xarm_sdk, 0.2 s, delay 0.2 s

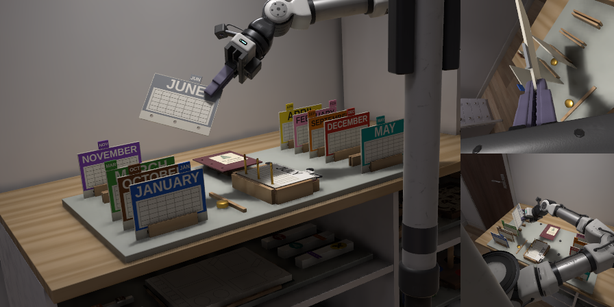R 560 382 241, -29 74 -60, 82 -13 -56, 2. Base. Camera -604 544 418, 95 -16 -26, -18 -98 -8
arm.set_servo_cartesian([560.3, 381.7, 241.2, -137.2, -34.9, 53.2])
arm.set_gripper_position(17)
base.move(0.0, 0.0, 0.0)

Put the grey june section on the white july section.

arm.set_servo_cartesian([547.8, 328.4, 222.8, -121.9, -29.2, 32.9])
arm.set_gripper_position(0)
base.move(-0.1, 0.1, 0.0)
